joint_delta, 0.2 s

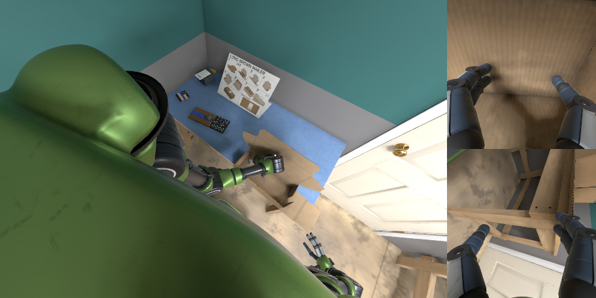R joints 66 9 45 20 -71 -133, 308 -399 780, 46 77 -44, 25 36 90, 108, tips 0 -64 146, 12 62 147, -12 62 147. L joints -31 7 77 -35 -101 -62, 445 70 868, 3 -1 -100, 5 100 -1, 101, tips 0 60 145, 12 -55 146, -12 -59 147. Torso joints 794. Base. Camera 76 37 1779, 34 28 -90, 64 -77 0

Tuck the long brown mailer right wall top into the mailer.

R494506489505509478501t500500500i500500500m500501500 L497503477497513516502t500499501i500494501m500499500 T499 B500500500
